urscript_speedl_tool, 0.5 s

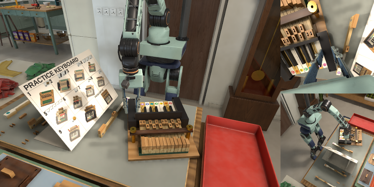R -38 491 649, 0 100 -3, -100 0 -6, 35. Base. Camera 579, 0 54 84, 100 0 0

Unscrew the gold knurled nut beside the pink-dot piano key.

speedl(in_tool([-0.026, -0.004, 0.000, 0.00, 0.00, 0.08]), a=5)
rq_move(213)
set_base([0.000, 0.000, 0.000])
